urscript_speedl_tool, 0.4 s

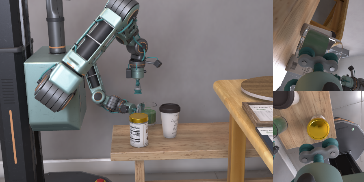R -5 497 1741, -1 100 0, 2 0 -100, 40. L 11 657 1951, 73 1 -69, 12 -99 12, 0. Camera 1182, -1 27 96, 100 2 0

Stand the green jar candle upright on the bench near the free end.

speedl(in_tool([0.000, 0.000, -0.001, 0.00, 0.00, 0.00]), a=5) # right
rq_move(0) # right
speedl(in_tool([-0.095, -0.068, -0.041, 0.00, 0.00, 0.00]), a=5) # left
rq_move(255) # left
